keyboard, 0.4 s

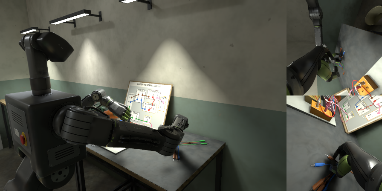R 139 540 1037, 2 100 0, -29 0 96, 1, tips 18 33 107, 19 53 110, 7 45 63, -10 43 56, -22 42 51. L -103 372 1037, 52 77 38, -60 1 80, 12, tips 17 -28 106, 17 -66 108, 6 -44 74, -10 -41 66, -21 -39 59. Base. Camera 564, -1 21 98, 100 4 0

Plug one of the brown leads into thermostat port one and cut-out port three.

R> d16 r72 w3 i2 q1 l7 x1 L> x1
